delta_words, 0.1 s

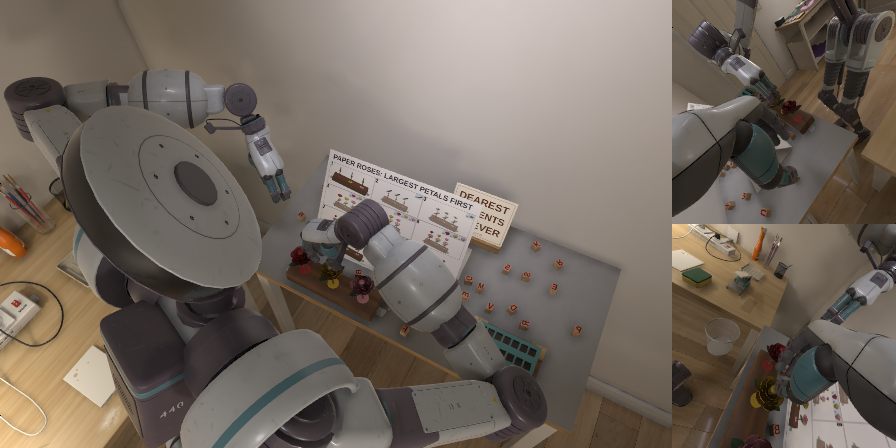R -110 1050 621, 0 100 0, -79 0 61, 13, tips 21 42 153, 34 75 154, 9 75 155. L -251 1010 825, 0 100 1, -56 0 83, 50, tips 22 -23 153, 33 -93 154, 9 -93 154. Base. Camera 1200, -6 82 57, 100 8 0

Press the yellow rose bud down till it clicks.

R right 1 down 10 tipaway 0 open 1t500499500i500500500m500500500 L down 1 away 1 open 1t500501500i500501500m500500500 B500500500
